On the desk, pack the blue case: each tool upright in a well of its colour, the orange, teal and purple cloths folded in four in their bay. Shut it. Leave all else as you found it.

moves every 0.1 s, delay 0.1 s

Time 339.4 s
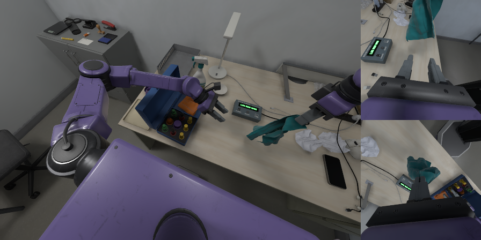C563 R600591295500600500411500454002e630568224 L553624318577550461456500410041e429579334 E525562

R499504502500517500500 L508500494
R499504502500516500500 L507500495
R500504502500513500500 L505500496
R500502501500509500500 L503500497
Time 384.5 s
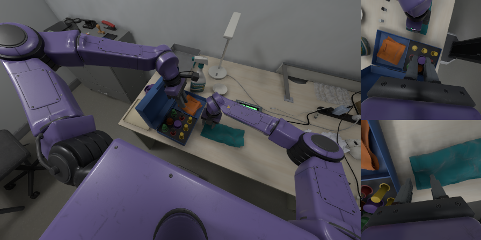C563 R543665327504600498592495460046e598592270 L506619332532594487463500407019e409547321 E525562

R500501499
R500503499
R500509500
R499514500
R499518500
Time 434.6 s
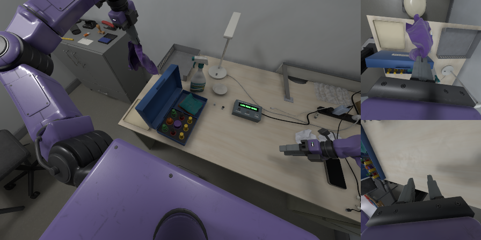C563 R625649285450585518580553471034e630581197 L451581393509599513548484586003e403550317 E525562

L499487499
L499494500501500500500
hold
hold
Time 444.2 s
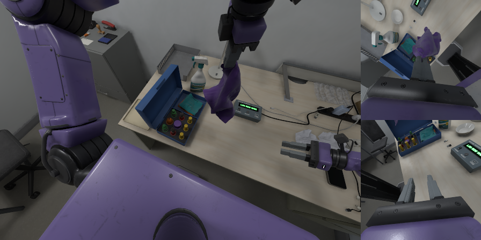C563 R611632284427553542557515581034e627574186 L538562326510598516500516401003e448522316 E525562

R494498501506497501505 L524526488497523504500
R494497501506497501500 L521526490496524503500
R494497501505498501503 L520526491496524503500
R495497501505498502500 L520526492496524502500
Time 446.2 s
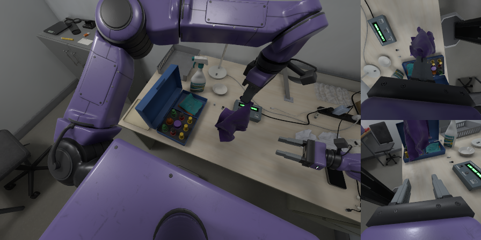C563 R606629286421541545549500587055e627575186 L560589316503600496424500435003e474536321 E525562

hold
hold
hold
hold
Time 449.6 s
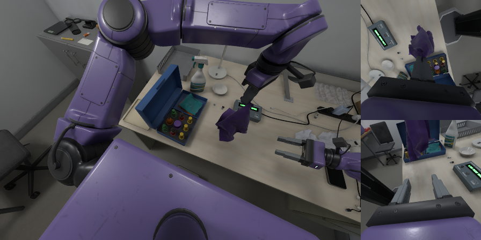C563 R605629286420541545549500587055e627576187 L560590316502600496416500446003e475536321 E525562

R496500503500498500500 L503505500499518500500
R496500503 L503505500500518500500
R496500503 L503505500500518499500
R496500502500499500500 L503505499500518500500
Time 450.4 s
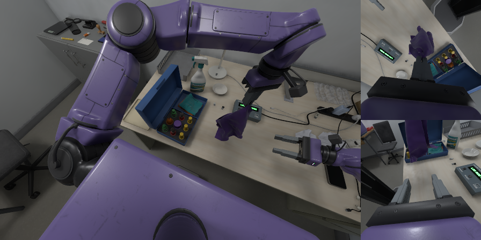C563 R603629288419541542546500589055e628577189 L563594316501600495401500483003e478538320 E525562

R496500503 L503505500500518500500
R496500503500499500500 L503505500500518500500
R496499503500498500500 L503505500500519500500
R497499503 L503506500500518500500
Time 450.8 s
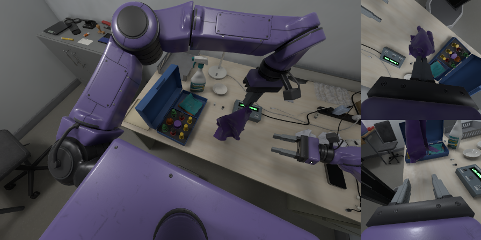C563 R601629289418541540544500590055e628577190 L564595316499600495400500504003e480539320 E525562

R497499503500498500500 L503505500500518500500
R496500503 L503505500500517500500
L503504500500516499500
R497500501500499500500 L502504500500513499500
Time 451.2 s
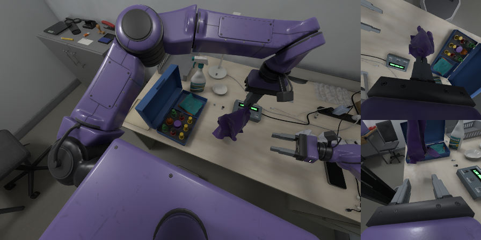C563 R600629290417541539543500590055e629578192 L565597316498600495403500524003e481540320 E525562

R498500501 L501502500500509500500
L500501500500505500500
hold
L500500500
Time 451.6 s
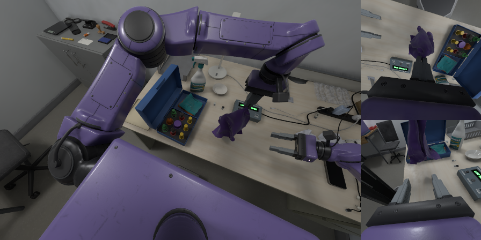C563 R600629291417541538542500591055e629578192 L565598316498600495406500533003e482541319 E525562

hold
hold
hold
hold
hold
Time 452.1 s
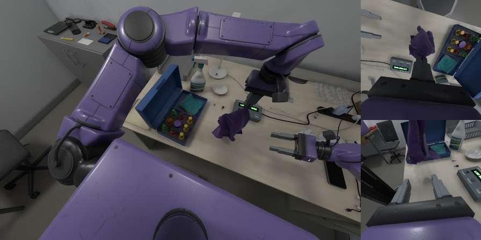C563 R600629291417541538542500591055e629578192 L565598316498600495406500534003e482541319 E525562

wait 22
R499500501500499500500 L500500500500501500500
R498499502500498501500 L500500500500502500500
R496499504500496502500 L499499500500503500500
R494498506501495503500 L499499500500505500500
R493498507501493503500 L498499500500506500500
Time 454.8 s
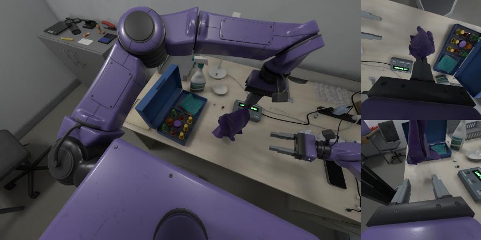C563 R599629291416540537540500592055e629579194 L565598316498600495406500535003e482541319 E525562

R492497508501492504500 L498499500500507500500
R492497509501491504497 L498499500500507500500
R491497509501491504500 L498499500500508500500
R491497509501491504500 L498499500500508500500
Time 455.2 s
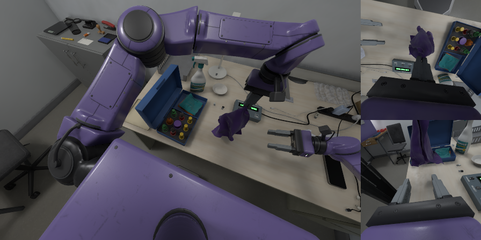C563 R597628294412536530532501595052e630581199 L565598316498600495409500542003e482540320 E525562

R491497509500491504500 L498499500500508500500
R491497510500491504500 L498499500500508500500
R491497510500491504500 L498499500500507500500
R491497509501491504500 L498499500500507500500
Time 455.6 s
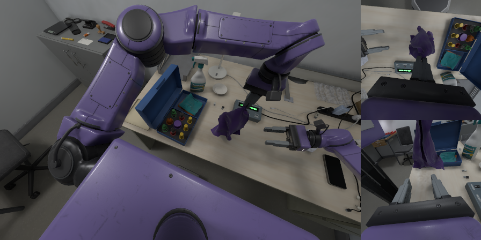C563 R594627297407532520522502598052e630584207 L564597316498600495413500549003e482540320 E525562

R492497509501491505500 L498499500500508500500
R492497509501491505500 L498499500500508500500
R492497509501491504500 L498499500500508500500
R491497509501491504500 L498499500500508500500
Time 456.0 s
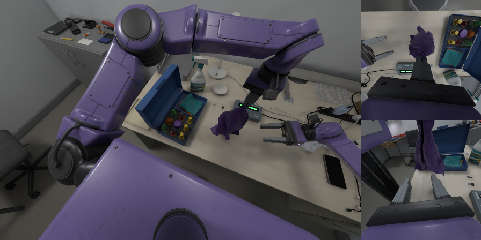C563 R592627300404527511512502599052e630587215 L564597316497600496418500557003e481540320 E525562

R491497509501491504500 L498499500500508500500
R492497509501491504500 L498499500500508500500
R493498509501491504500 L498499500500507500500
R493498509500492504497 L498499500500507500500
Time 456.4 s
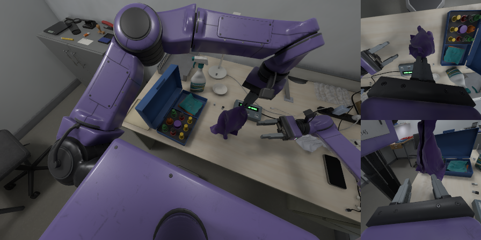C563 R589626303403522501502501600052e629589223 L563597316497600496423500564003e481540320 E525562

R493498508500493504497 L498499500500506500500
R494498506500494503500 L499500500500505500500
L499500500
R498499502 L499500500500502500500
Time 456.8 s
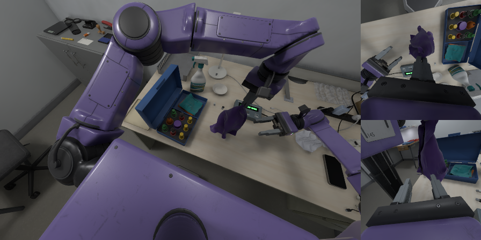C563 R587625305402518493493500600049e627590230 L563597316497600496428500569003e480539320 E525562

R499500501500499500500
hold
hold
hold
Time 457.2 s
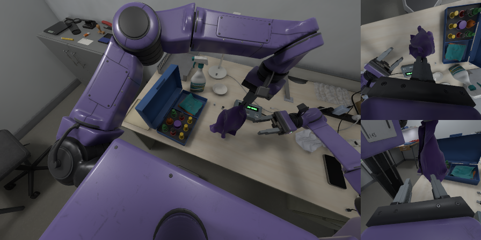C563 R586625306402518491491500600049e626590232 L562597316497600496429500570003e480539320 E525562

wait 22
R500500499
R499501499500501501500
R498503497500502501500
R495505496500505502500
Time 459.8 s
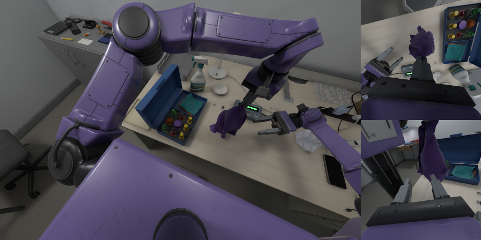C563 R586625306402517491491500600049e627590232 L562597316497600496429500570003e480539320 E525562

R493508493500507503500
R491511491501510504497
R489513490501511504500
R489514489500512504500
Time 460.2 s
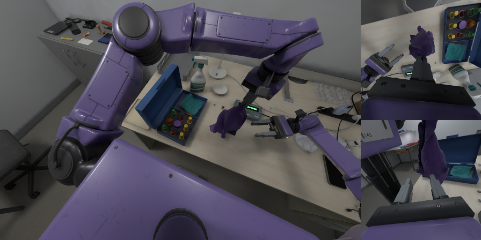C563 R584628303401514499499499600046e627592227 L562597316497600496429500570003e480539320 E525562

R488514489500512504500
R488514489500512505500
R488514490500511505500
R487513491500510504497
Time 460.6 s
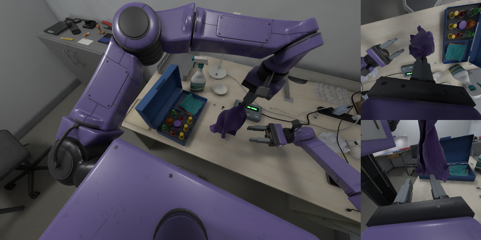C563 R580633300401509513513500599046e628593218 L562597316497600496429500570003e480539320 E525562

R483512494500508503497
R480510498500506502500
R476507501
R474505503
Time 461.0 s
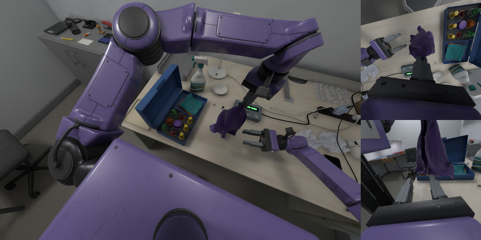C563 R574636298402505521521500598043e628594212 L562597316497600496429500570003e480539320 E525562

R473503505
R474502505
R477500505
R482500503
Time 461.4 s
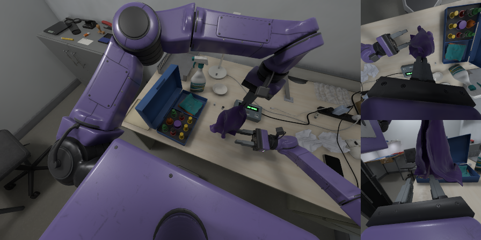C563 R566637300403505522522500598043e628596213 L562597316497600496429500570003e480539320 E525562

R488500502e498505501
R493500501
hold
hold
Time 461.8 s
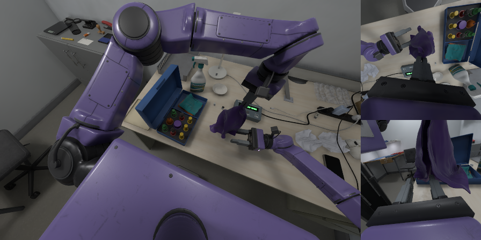C563 R562638300403505522522500598043e627597214 L562597316497600496429500570003e480539320 E525562

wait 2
R499499500
R499497500497500501500
R499494500495500501500
R499491501492500502500
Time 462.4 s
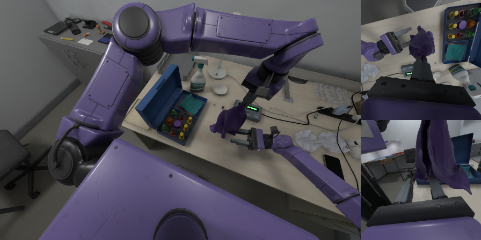C563 R562637301403505522522502598043e627598214 L562597316497600496429500570003e480539320 E525562

R499490501489500502500
R499490501487500503500
R499490501487500503497
R499492502486500503500
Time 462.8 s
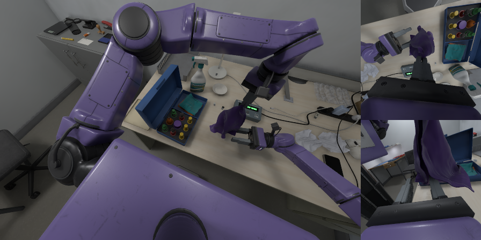C563 R561634301402505521522514597043e628596214 L562597316497600496429500570003e480539320 E525562

R499493502486500503500
R499494503486500503500
R499494503486500503497
R500494503487500503500
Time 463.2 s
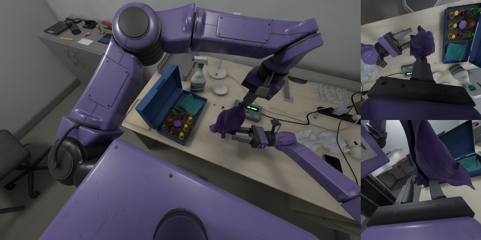C563 R561632302402505521521530593037e628595215 L562597316497600496429500570003e480539320 E525562

R500494502487500503500
R500495502489500502500
R499496502491500502500
R499498501494500501500
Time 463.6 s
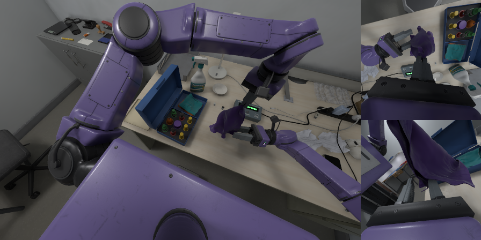C563 R561630302402505520520543588037e628594216 L562597316497600496429500570003e480539320 E525562

hold
R500499500
hold
hold
hold
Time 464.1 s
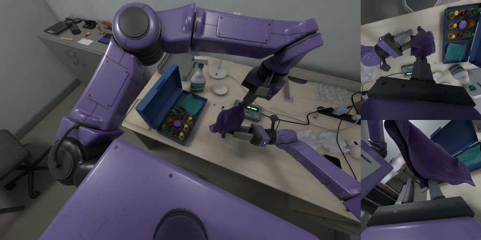C563 R561630303402505520520547586037e628594216 L562597316497600496429500570003e480539320 E525562

R500501501501500500492
R500502502501500500485
R500503503502500500500
R500503504502500500492
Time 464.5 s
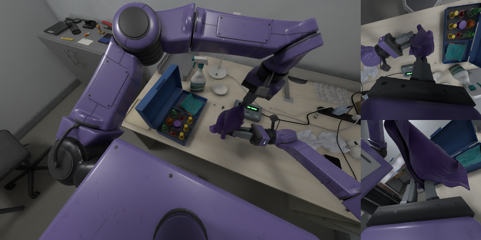C563 R561630303402505520520546587022e628594216 L562597316497600496429500570003e480539320 E525562

R500503504502500499500
R500503504502500499495
R500503503503500499500
R500503503503500500495
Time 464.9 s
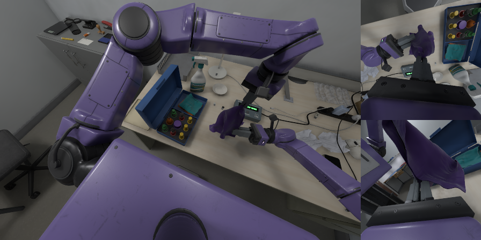C563 R561631304402505520520544588008e628595217 L562597316497600496429500570003e480539320 E525562

R500503503
R500503504502500500500
hold
hold
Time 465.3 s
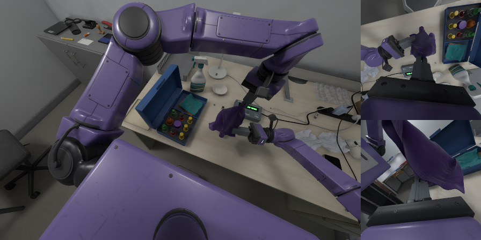C563 R561632305402504520520541589002e628596219 L562597316497600496429500570003e480539320 E525562

hold
hold
hold
hold
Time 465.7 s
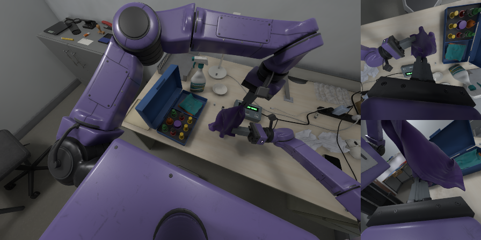C563 R561632306402504520520541589002e627596219 L562597316497600496429500570003e480539320 E525562

hold
hold
hold
hold
hold
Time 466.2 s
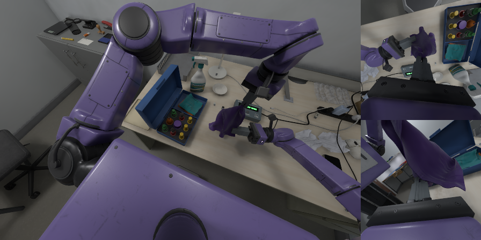C563 R561632306402504520520541589002e627596219 L562597316497600496429500570003e480539320 E525562

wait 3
R500499500500500499500
R501499499 L499500499500499500500
R501498499500500497500 L498500499499496500500
R502497498501500495500 L497501499499492500500
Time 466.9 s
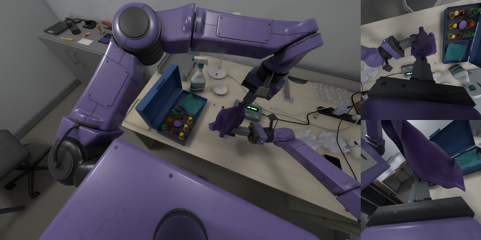C563 R561632306402505520520541589002e628596219 L562597316497600496428500570003e480539320 E525562

R503494498501500493500 L495502499498488500500
R504493497501499491500 L494502498498484500500
R505492497500499490500 L493502498498482500500
R506492496500499489500 L492502498498481500500
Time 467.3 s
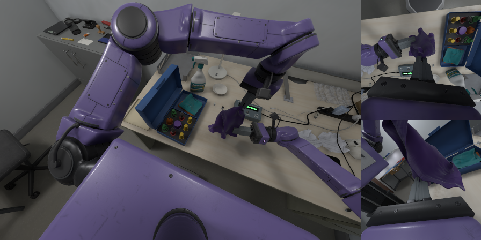C563 R562631305403511520523539589002e628593217 L561597315497600494421501561003e479540321 E525562

R506491496500500488500 L492503498498480499500
R506491496501500488500 L492503498498480499500
R506491496501499488500 L492503498498480499500
R506492496501499489500 L492502498497480500500
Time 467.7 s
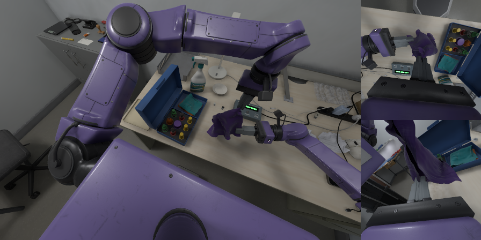C563 R564628304405524519527536589002e630588214 L559598315499600492409503542003e475541323 E525562

R506491496500499489500 L492502498497480500500
R506491497500500489500 L492503498497480500500
R506491497500499489500 L492503498498480500500
R506491496500499489500 L492503498498480500500
